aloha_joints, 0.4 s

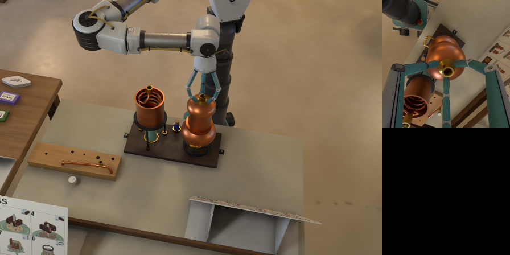R joints 68 66 -77 138 -105 90 -88, 304 -202 321, 7 0 -100, 92 -38 6, 39, tips 0 -25 199, 23 14 200, -23 13 199. Torso joints 485. Base. Camera 1180 -602 1365, -57 24 -79, 32 95 6
[1.190, 1.160, -1.343, 2.402, -1.833, 1.579, -1.536, 0.22, 0.000, -0.025, 0.199, 0.023, 0.014, 0.200, -0.023, 0.013, 0.199, 0.485, 0.000, 0.000, 0.000]

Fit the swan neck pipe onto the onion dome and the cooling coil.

[1.250, 1.158, -1.292, 2.415, -1.739, 1.636, -1.527, 0.22, 0.000, -0.026, 0.199, 0.023, 0.014, 0.200, -0.022, 0.013, 0.199, 0.485, 0.000, 0.000, 0.000]
